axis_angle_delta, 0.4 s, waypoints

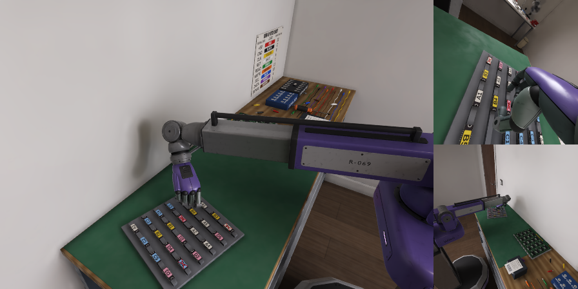R 666 110 57, 4 4 -100, -71 70 0, 19, tips 17 22 105, 17 74 105, 7 36 87, -9 31 78, -18 32 71. Base. Camera 393 607 654, 30 -78 -55, -93 -37 2

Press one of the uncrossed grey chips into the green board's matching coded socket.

position: -0.2 0.1 -1.6; rotation: -0.02 0.00 1.00 17.6; gripper: 1.8; thumb: 0.0 0.0 0.0; index: -0.1 -0.1 0.0; middle: 0.0 0.0 0.0; ring: 0.0 0.0 -0.1; little: 0.1 0.0 0.0
base: 0.0 0.0 0.0
